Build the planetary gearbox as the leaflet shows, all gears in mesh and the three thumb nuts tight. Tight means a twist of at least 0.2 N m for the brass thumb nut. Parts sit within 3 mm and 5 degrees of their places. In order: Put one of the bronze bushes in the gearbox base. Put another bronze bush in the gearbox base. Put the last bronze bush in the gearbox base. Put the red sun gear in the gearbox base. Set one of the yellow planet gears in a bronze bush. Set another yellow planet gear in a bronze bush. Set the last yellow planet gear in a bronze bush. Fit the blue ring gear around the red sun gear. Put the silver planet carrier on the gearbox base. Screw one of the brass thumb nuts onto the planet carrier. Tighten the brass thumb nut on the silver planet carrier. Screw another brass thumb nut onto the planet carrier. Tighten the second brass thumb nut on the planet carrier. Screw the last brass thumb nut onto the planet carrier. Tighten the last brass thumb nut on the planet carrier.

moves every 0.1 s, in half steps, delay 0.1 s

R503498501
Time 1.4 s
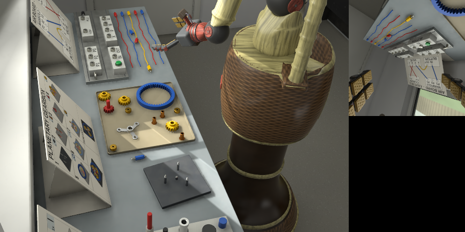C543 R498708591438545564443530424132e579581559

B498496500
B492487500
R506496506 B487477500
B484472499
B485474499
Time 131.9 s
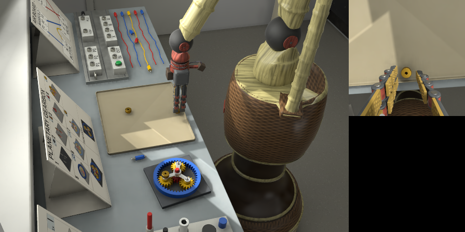C543 R512761552500600500479500598039e568605567

R503510501
R503504501
R501504502
hold
hold
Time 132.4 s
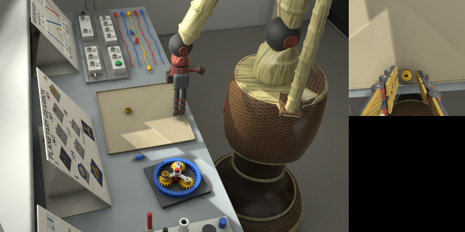C543 R512764552500600500479500598039e566607566

hold
R503496501500500500461
hold
hold
hold
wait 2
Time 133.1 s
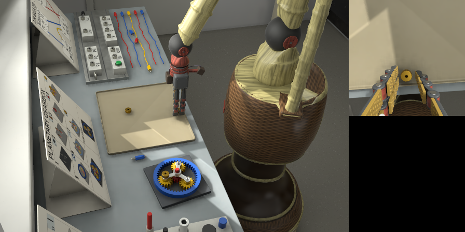C543 R512764552500600500479500598029e566607566

hold
hold
hold
hold
hold
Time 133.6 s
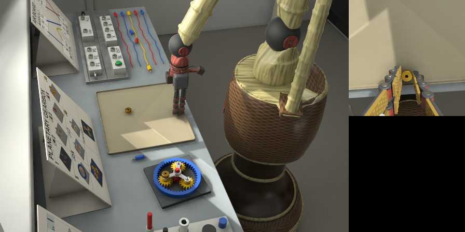C543 R512764552500600500479500598022e566607566

hold
R503470501
R502442499500496500500
R503422492500480500500
R505422479500460500500
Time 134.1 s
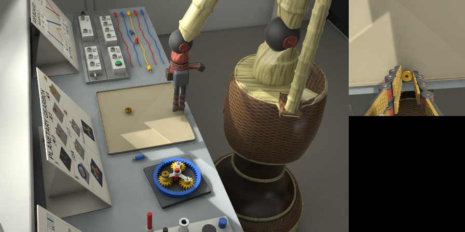C543 R512756552500600500476500597022e574602568

R505436454500434500500
R506456431500414500500
R508476417499406498500
R508488412499404498500
R509496414499404498500
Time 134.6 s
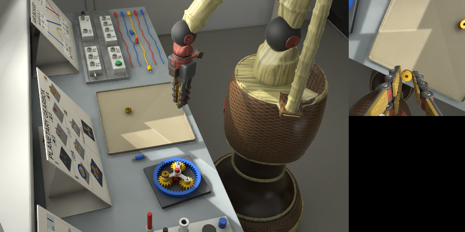C543 R513744536500600501419499559022e579599564

R511498413497404499500
R511496413497404499500
R511496413498404501500
R510498411498404501500
R508498412497404499500
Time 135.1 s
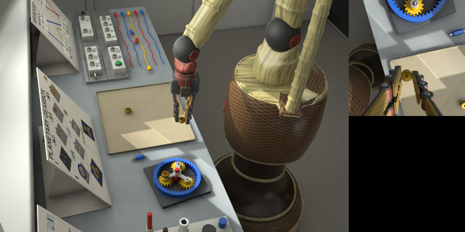C543 R515744512499600501403500475022e575601554

R509498414497404499500
R511498413497404499500
R510498411497404499500
R510496411497404499500
R509496414498404501500
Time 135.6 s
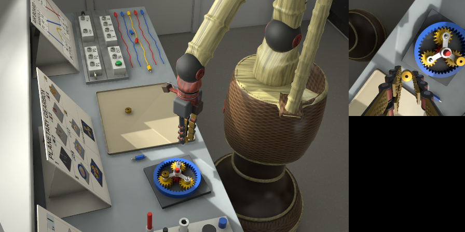C543 R517744486500600501467501406022e572605541

R509498414498404501500
R510500416497404499500
R510504420497408499500
R509514436497422499500
R506518456498440501500
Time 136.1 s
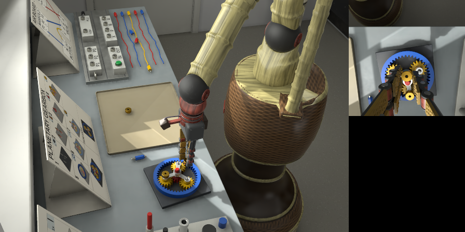C543 R519745466500600501543501410022e569611529

R504512478496466502500
R502500495497488499500
hold
hold
R501506502
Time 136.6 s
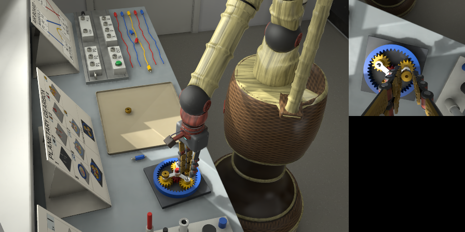C543 R519748461500600499561499421022e569613527

R501514502501500502500
R501514502
R501508502
R504506503
R504504503
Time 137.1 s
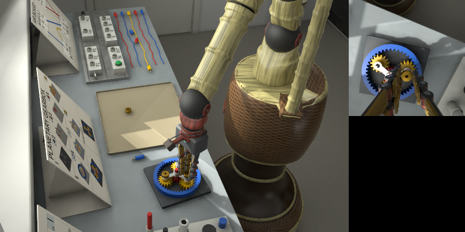C543 R519751461500600500561500421022e568615525

R503504501
R501504502
hold
hold
R504498503500548500500
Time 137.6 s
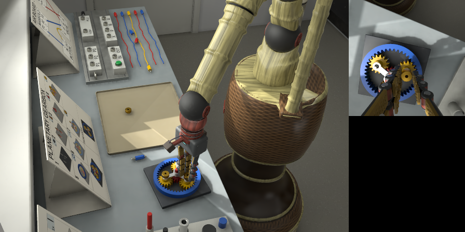C543 R519752461499600500561500421022e567615525

R504498503500596500500
R504498503500614500500
R504498503500614500500
R505498504500616500500
R505498504499616498500
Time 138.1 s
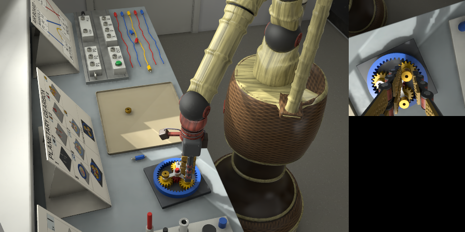C543 R518753461499600500479500402022e567615525

R505498504499616498500
R505498504500616500500
R505498504500616500500
R505498504499616498500
R505498504499616498500
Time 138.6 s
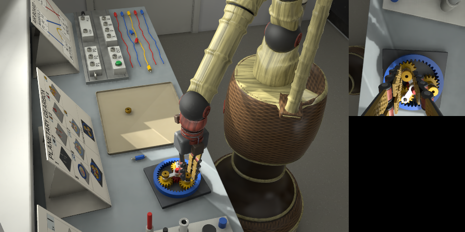C543 R518753461499600500404499473022e567615525

R505498504500614500500
R505498504501614497500
R505498504499616498500
R506498503499616498500
R506498503499616498500
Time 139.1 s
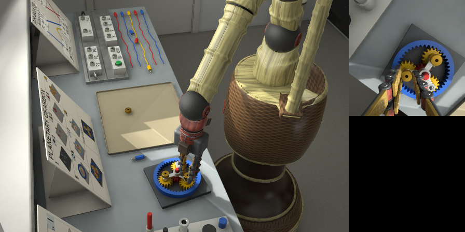C543 R518753461499600499438500578022e568615525

R505498502501616497500
R505498502499616498500
R505498502499616498500
R504498503499614498500
R504498503499614498500
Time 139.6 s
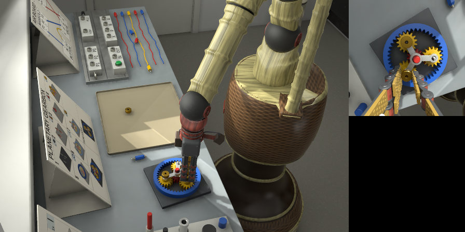C543 R518753461499600500530500596022e567615525

R504498503499616498500
R504498503499616498500
R504498503500616500500
R504498503500616500500
R504498503500608500510
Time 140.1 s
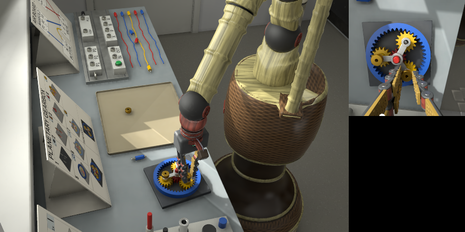C543 R518753461499600500598501520022e567615525

R504498503500568500507
hold
R504498503500504500500
hold
hold
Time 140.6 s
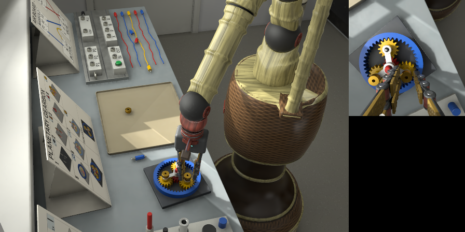C543 R519753461500600500598500478029e567615525

hold
hold
R501484502500492500500
R501474502500480500500
R503478501498442501500
R503492501500404500500
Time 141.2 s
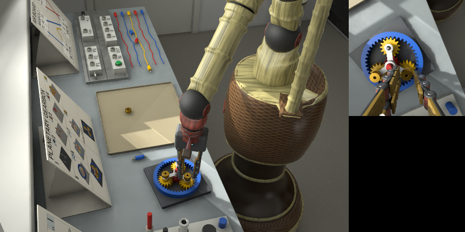C543 R519750461500600500600500491029e568613526

R503498501500386500500
R501498502500384500500
R502496504500382500500
R501496502500382500500
R503496501500382500500
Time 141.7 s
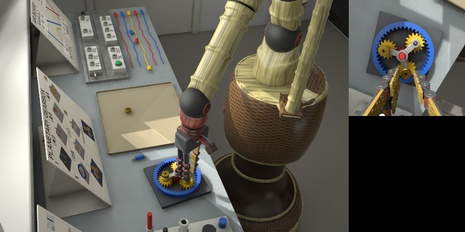C543 R519750461500600500557500582029e568614526

R503496501500382500500
R501496502498382501500
R501496502498382501500
R502496504500382500500
R503496501501382502500
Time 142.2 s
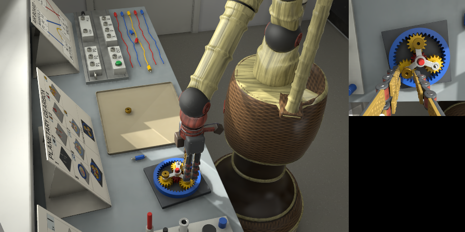C543 R519750461500600499453501588029e568613526

R503498501501384502500
R503498501500384500500
R501496502500382500500
R501496502498382501500
R504496503498382501500
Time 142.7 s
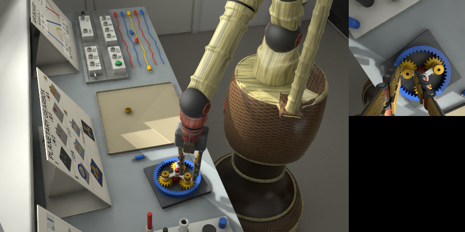C543 R519750461500600500400500499029e568614526

R504496503500382500500
R501496502501382502500
R501498502501382502500
R503498501500382500500
R503496501500382500500
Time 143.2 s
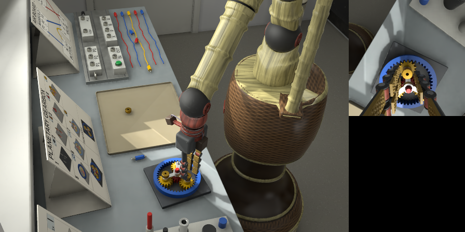C543 R519750461500600500466500406029e568614525

R501496502498382501500
R502498504498390501500
R504506503500432500500
R503512501500476500500
R503512501500496500500
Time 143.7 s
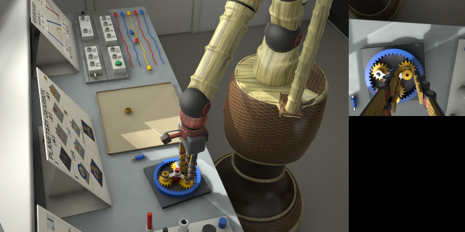C543 R519751461500600500538500408029e567614525

R501504502500500500471
hold
hold
hold
hold
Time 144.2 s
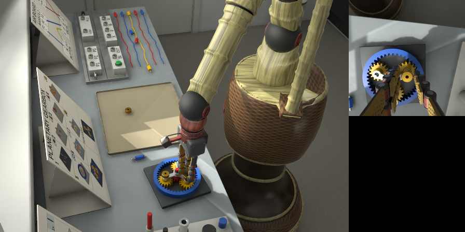C543 R519753461500600500539500408025e567615525

hold
hold
hold
hold
hold
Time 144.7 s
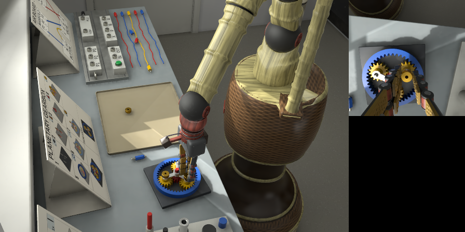C543 R519753461500600500539500408022e567615525

R501498502500508500500
R501498502500548500500
R501498502500592500500
R502498504500616500500
R502498504500620500500
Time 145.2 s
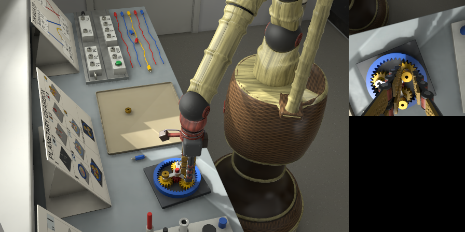C543 R519753461500600500483499401022e567615525

R502498504500620500500
R503498505500620500500
R503498505500620500500
R503498505500620500500
R503498505500622500500
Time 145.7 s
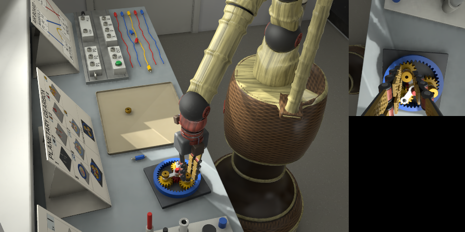C543 R518753461499600499404499471022e567615525

R504498507500622500500
R506498506502620499500
R506498506501620497500
R506498506501620497500
R507498505499620498500
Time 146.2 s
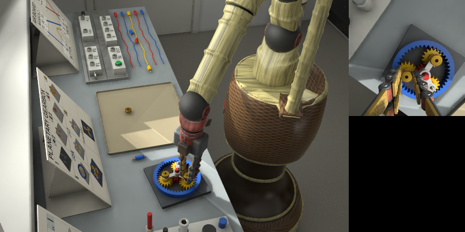C543 R518753461499600499432500573022e567615525

R507498505499620498500
R506498503501620497500
R506498503501622497500
R506498503499622498500
R506498503499620498500
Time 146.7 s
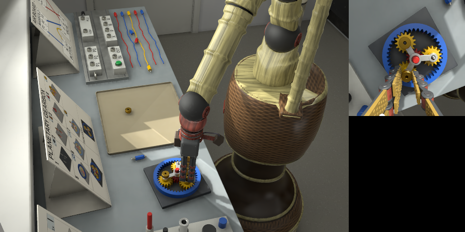C543 R518753461499600500535500594022e567615524

R505498502499620498500
R505498502499620498500
R505498502500620500500
R504498500500620500500
R504498500499612498510
